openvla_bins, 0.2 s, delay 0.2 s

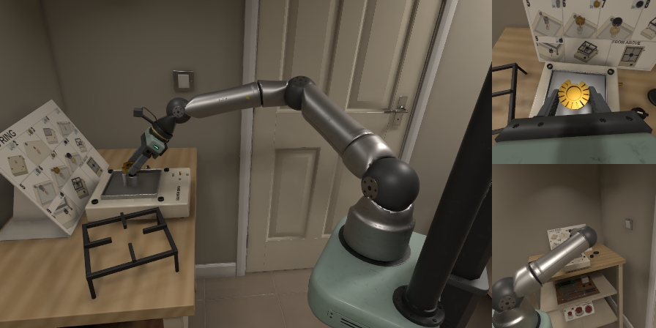R -348 4 971, -67 73 13, -32 -44 84, 56. Base. Camera 582, 4 -89 -45

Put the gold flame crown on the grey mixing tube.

128 133 130 128 128 128 108 128 128 128
